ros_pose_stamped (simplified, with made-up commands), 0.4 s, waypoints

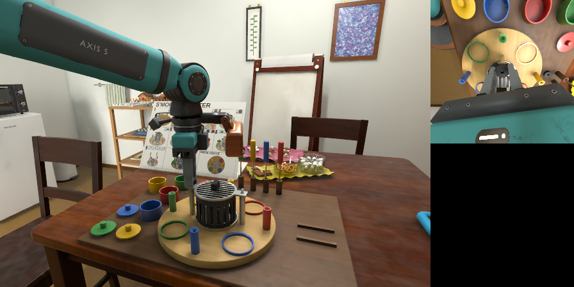R 489 -175 125, 0 0 -100, 95 32 0, 25. Camera 36 -459 359, 87 41 -27, 42 -91 -3
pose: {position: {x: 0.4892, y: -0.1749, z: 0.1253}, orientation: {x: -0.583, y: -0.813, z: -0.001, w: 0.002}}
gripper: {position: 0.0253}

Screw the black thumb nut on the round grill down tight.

pose: {position: {x: 0.4898, y: -0.1763, z: 0.1252}, orientation: {x: -0.909, y: -0.417, z: 0.000, w: -0.001}}
gripper: {position: 0.0155}
